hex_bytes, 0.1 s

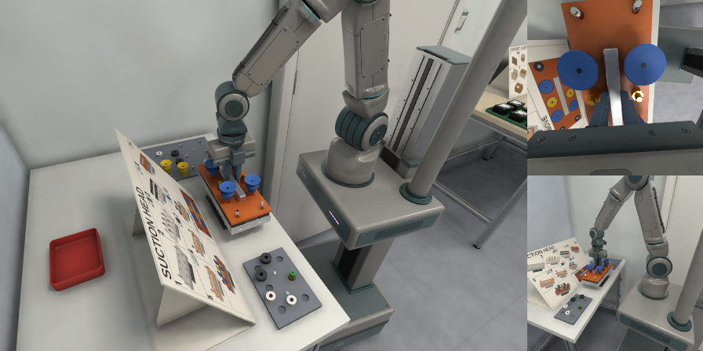R -51 514 613, 0 100 0, 88 0 48, 17. Base. Camera 621, 4 63 78, 100 -7 0

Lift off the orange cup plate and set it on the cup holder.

800800800800800800FFF800800800
